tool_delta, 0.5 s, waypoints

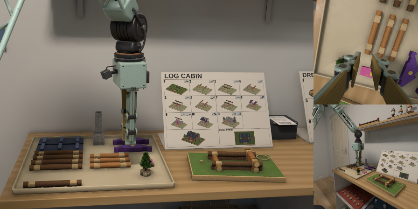R -74 418 1212, 2 100 0, -29 0 96, 26. Base. Camera 1355, 1 25 97, 100 -3 0

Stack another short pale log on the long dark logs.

R557513541500502515500 B500500500
